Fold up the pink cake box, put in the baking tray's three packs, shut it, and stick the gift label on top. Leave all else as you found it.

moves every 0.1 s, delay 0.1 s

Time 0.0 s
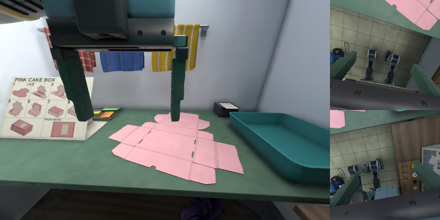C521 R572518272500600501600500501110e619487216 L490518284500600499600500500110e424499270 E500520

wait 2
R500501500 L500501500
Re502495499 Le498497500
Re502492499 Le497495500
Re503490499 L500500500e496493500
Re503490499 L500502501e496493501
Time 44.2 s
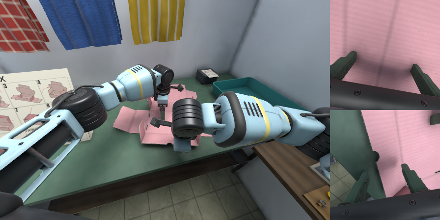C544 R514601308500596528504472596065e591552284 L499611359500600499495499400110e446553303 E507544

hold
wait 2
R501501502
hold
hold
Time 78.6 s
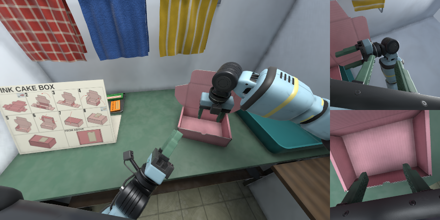C545 R552595333502599511597500474070e607552277 L512571298557453568509422438041e434626207 E507544

R530500483499504500500 B507512520
R531500481499505500500 B507512521
R531500480500505500500e526497477 B507513521
R532500479500504500500 B507513522
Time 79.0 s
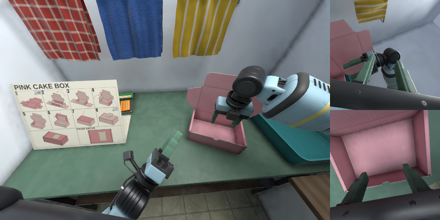C545 R565595325503599511594500467070e619552268 L512571298557453568509422438041e435626207 E507544

R533500478499504500500 B508514523
R533500477499505500500 B508514523
R533500476500505500500 B508514523
R533500475500505500500 B508514524
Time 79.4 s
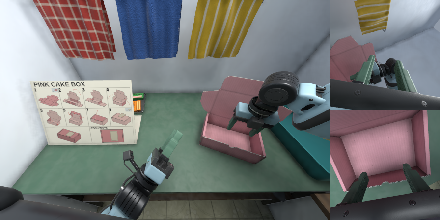C545 R579595316504599510592500461070e631551256 L512571298557453568509422438041e435626207 E507544

R533500473499505500500 B509514525
R533500473499505500500 B509515525
R533500473500505500500 B509515525
R532500471500505500500 B508515525
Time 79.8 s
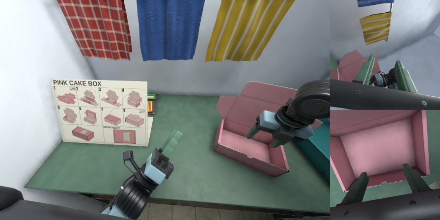C545 R594595304504599510589501454070e640551240 L512571298557453568509422438041e435626207 E507544

R531500470500505500500 B508515525
R531500470500505500500 B508515525
R530500470499506500500 B509515525
R530500469499506500500 B509514525
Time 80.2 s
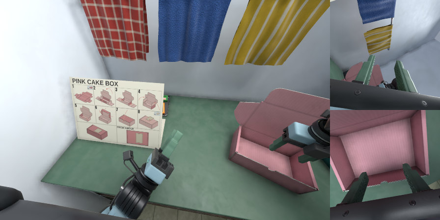C545 R608595292505599510585501447070e646548221 L512571298557453568509422438041e435626207 E507544

R529499469500505500500 B509514524
R528500469500505500500 B508514524
R527500469500505500500 B508514524
R525499469500504500500 B508514524
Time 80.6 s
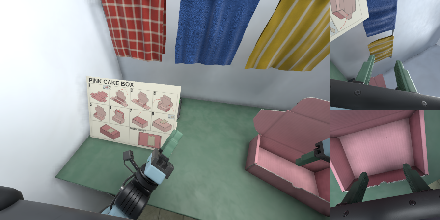C545 R620595279506599509581501441070e647544203 L512571298557453568509422438041e435626207 E507544

R525500469499504500500 B508514523
R524500469499505500500e492493463 B508514522
R522500470500505500500 B507513521
R521500470500504500500 B507512521
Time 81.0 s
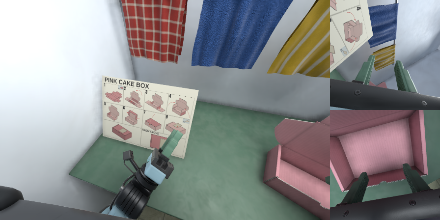C545 R631595265507599508576501435070e645539185 L512571298557453568509422438041e435626207 E507544

R520500470500504500500 B507512521
R519500472500504500500 B507512520
R517500474500504500500e487496473 B506511518
R516500474500504500500e487498475 B506510517
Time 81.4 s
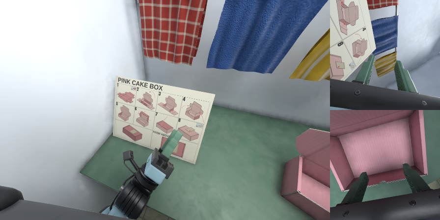C545 R640595253507599508572501431070e639536171 L512571298557453568509422438041e435626207 E507544

R515500475500504500500 B506510517
R514500477499503500500 B506509516
R512500478499503500500 B505509515
R512500479500503500500 B505508513
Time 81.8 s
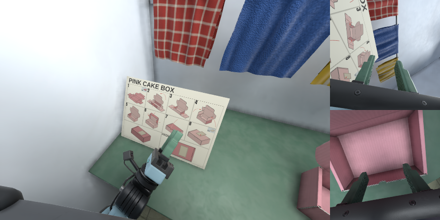C545 R646595242507599507569500427070e634534162 L512571298557453568509422438041e435626207 E507544

R511500481500503500500 B504507512
R510500483 B504506511
R508500485500502500500e492501490 B503506511
R507500487e493503491 B503506509
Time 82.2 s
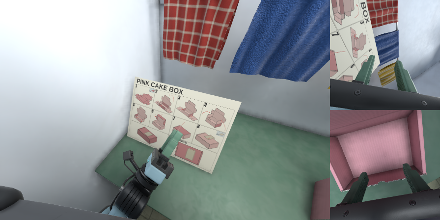C545 R650595235508599507566500425070e629533156 L512571298557453568509422438041e434626207 E507544

R506500488500502499500 B503505508
R505499490 B502504506
R504500493500501500500 B502503505
R503500495 B501502504
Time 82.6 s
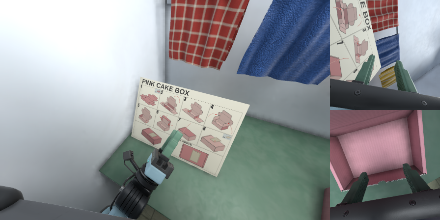C545 R653595230508599507564500423070e626533152 L512571298557453568509422438041e434626207 E507544

R502500497
R501500498
hold
hold
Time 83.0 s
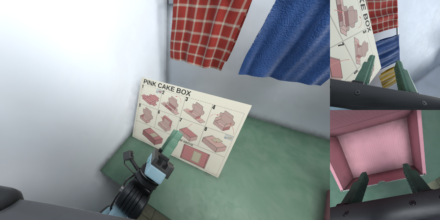C545 R654595229508599507564500423070e625533152 L512571298557453568509422438041e434626207 E507544

hold
R500500500 E495500
E477499
E447498
E413496
E383495
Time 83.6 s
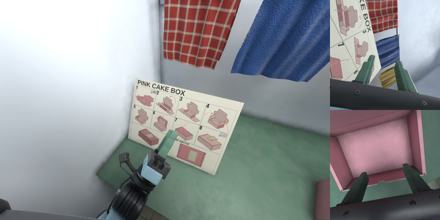C544 R653595241508599508570500429070e631533162 L506571298551453572514422439041e436626202 E503544

E363494
E355494
E359494
E376495
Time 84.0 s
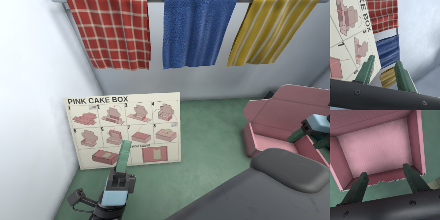C543 R625595317502599511597500475070e646534238 L469571290506453588543422455041e460627171 E472543

E404496
E439497
hold
hold
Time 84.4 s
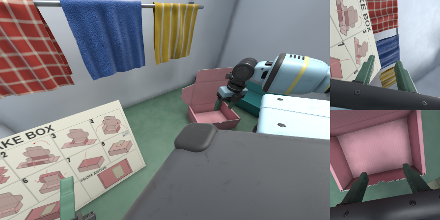C542 R572596362497599511598500521070e627534301 L445572269466453582559422479041e490627158 E445541

hold
hold
hold
hold
R479496497500493500500
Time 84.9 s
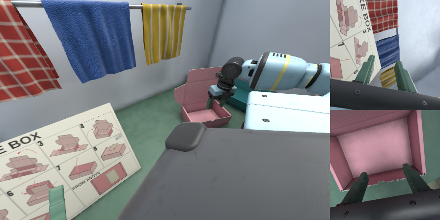C542 R567596365497599511597500525070e624534306 L443572266463453580559422482041e493627157 E443541

R457492494500487500500
R448491493500484500500
R449493493499484499500e480507537
R449495493499485500500e474510540
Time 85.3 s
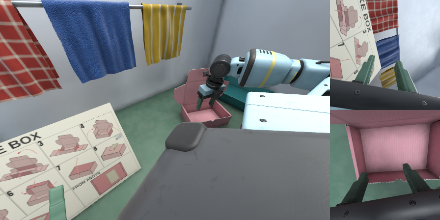C542 R550593363495599510590500543070e619534315 L444572266463453580559422482041e493627157 E443541

R448496493499486500497e471510540
R448499493499486499497
R449501494499487499500
R449504495499489500500
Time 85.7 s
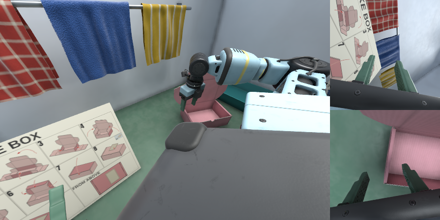C542 R527592359495600507579500561067e606538333 L443572266463453580559422482041e493627157 E443541

R449506494499490499500
R449508494499491499500
R450509495499492499500
R451511495499493499500
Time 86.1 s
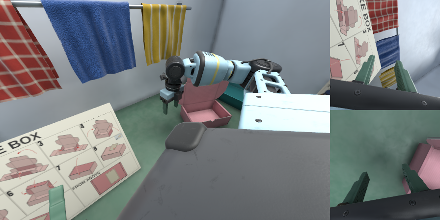C542 R505594357496600505570500572067e587544348 L443572266463453580559422482041e493627157 E443541

R451513495499495499500
R451514495499497499500e449511514
R451514495499497499500e449510510
R451514495
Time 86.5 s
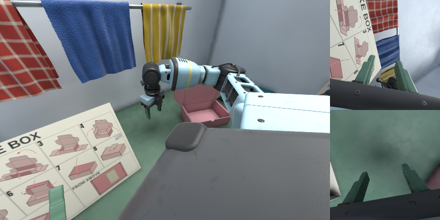C542 R484600354498600502564500577067e565551355 L444572266463453580559422482041e493627157 E443541

R451516495499499500500
R451516495499500499500
R452516495
R452515494500501500500
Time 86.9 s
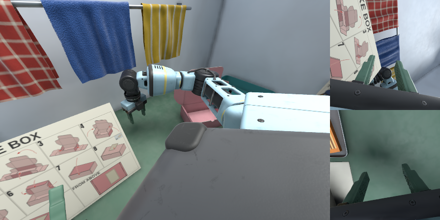C542 R462606352499600500563500577067e542556357 L443572266463453580559422482041e493627157 E443541

R452515495500502500500
R451515495500503500500e452505486
R454514495e455504484
R471508497501501501500e472503489
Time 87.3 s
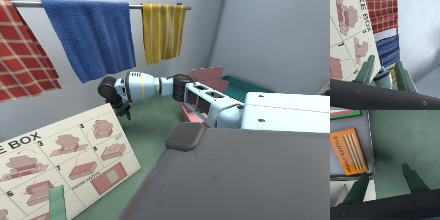C542 R441613349500600500566500575067e521560352 L443572266463453580559422482041e493627157 E443541

Re492500497
hold
hold
R484505498499501501500
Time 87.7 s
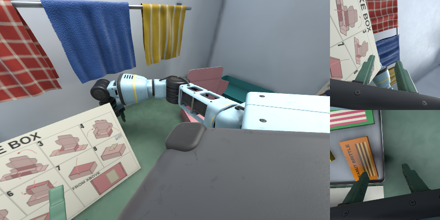C542 R437614349500600500566500575067e514561349 L443572266463453580559422482041e492627157 E443541

R468509496497501502500
R461511494496501503500
R464510496497502504500
R478510498
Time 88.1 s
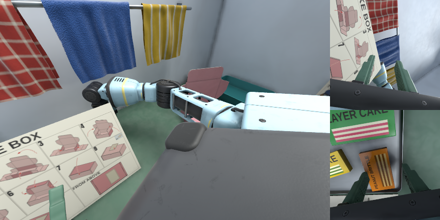C542 R424618347497600496567505574067e505562344 L443572266463453580559422482041e493627157 E443541

R492510499
R499510500
R500509501
R500505500
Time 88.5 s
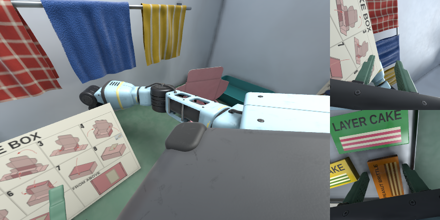C542 R420622347495600495568507573067e499564340 L443572266463453580559422482041e493627157 E443541

hold
hold
R500500501500500500460
R500500500500500500460
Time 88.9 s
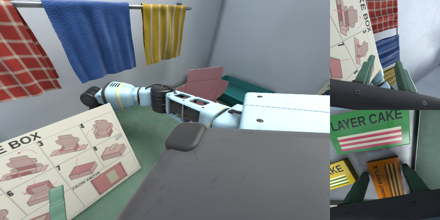C542 R420623346495600496568507573067e499565340 L443572266463453580559422482041e493627157 E443541

R500500500500500500460
R500500500500500500490
R500500500500500500490
R500500500500500500490
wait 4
R500492500
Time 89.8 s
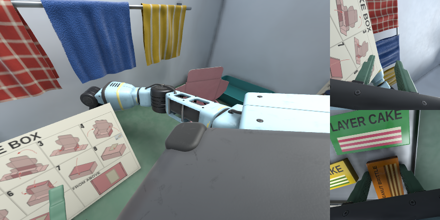C542 R420623347495600495568507573057e499565339 L443572266463453580559422482041e493627157 E443541

R503485501
R521485504500499500500
R540490506500497499500e540496525
R550493508500497499500e549496526
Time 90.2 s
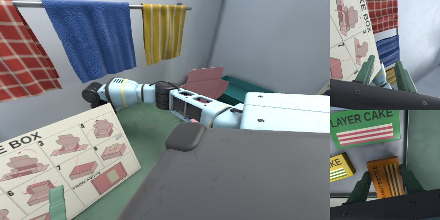C542 R426618348495600496567506574057e504563343 L444572266463453580559422482041e493627158 E443541

R551492507500497499500
R551492506500498499500
R551492505500498499500
R551491504500498498500
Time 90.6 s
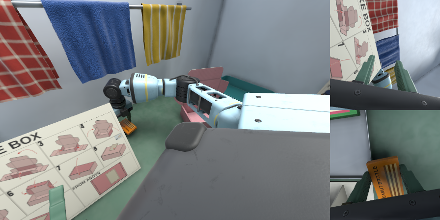C542 R448615351496600497564505577057e525562353 L443572266463453580559422482041e493627157 E443541

R551490503
R550489502501499499500
R551489500
R550488499500500498500
